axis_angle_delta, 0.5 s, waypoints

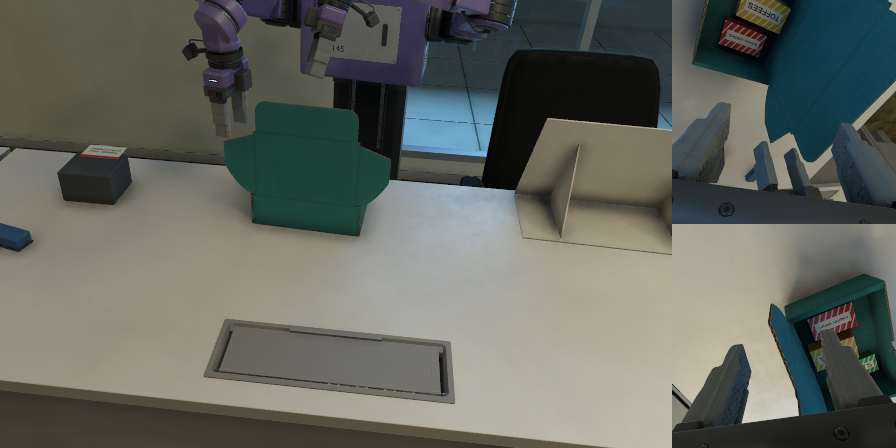R 650 -161 974, -4 3 -100, -99 15 4, 59. L 547 -19 1065, 39 -17 -91, 88 35 31, 85. Base. Camera 1714 274 1483, -82 -16 -55, -22 97 4

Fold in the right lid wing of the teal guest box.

right position: 0.0 0.0 0.0
left position: 7.4 2.3 -0.7; rotation: 0.40 0.14 -0.91 17.3
base: 0.0 0.0 0.0
